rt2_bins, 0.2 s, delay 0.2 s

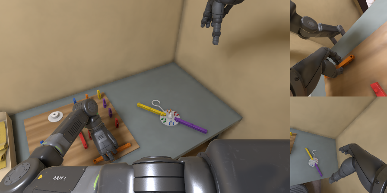R 435 45 505, -1 0 -100, 100 0 -1, 96, tips 15 -12 123, 21 106 124, 4 106 125, -13 107 122, -28 104 102. L 293 382 28, 10 -17 -98, 86 51 0, 14, tips 15 -31 124, 24 -60 126, 6 -61 125, -10 -41 66, -22 -39 60. Base. Camera -97 260 741, 72 -4 -69, -2 -100 4

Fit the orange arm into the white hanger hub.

0 128 128 128 128 128 128 0 128 128 128 128 128 128 128 128 128 128 128 128 128 128 128 128 128 128 128 128 128 255 129 121 126 127 131 127 127 131 126 128 128 126 129 128 125 128 128 128
